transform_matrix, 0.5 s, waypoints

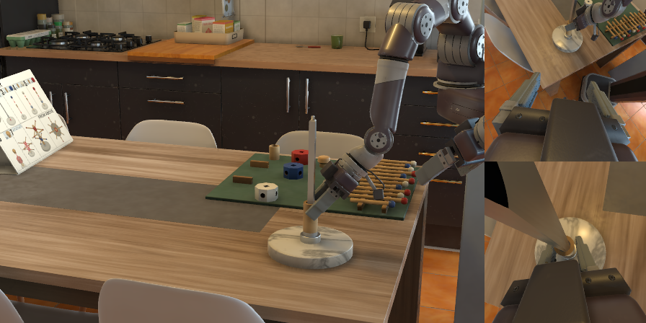R 550 -125 847, 61 -29 -74, -43 -90 0, 41. L 515 260 1041, 8 -74 -67, -100 -9 -1, 94. Base. Camera 1432 1230 1445, -44 -85 -29, -89 46 -1
right matrix: 0.668 -0.430 0.607 0.550 -0.319 -0.903 -0.288 -0.125 0.672 -0.001 -0.741 0.847; gripper: 0.041
left matrix: 0.058 -0.995 0.075 0.515 -0.667 -0.095 -0.739 0.260 0.742 -0.008 -0.670 1.041; gripper: 0.094
base: 0.000 0.000 0.000

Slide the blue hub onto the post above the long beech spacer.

right matrix: 0.669 -0.429 0.607 0.534 -0.318 -0.903 -0.288 -0.118 0.672 0.000 -0.741 0.853; gripper: 0.052
left matrix: 0.058 -0.995 0.075 0.515 -0.669 -0.095 -0.737 0.260 0.741 -0.008 -0.671 1.041
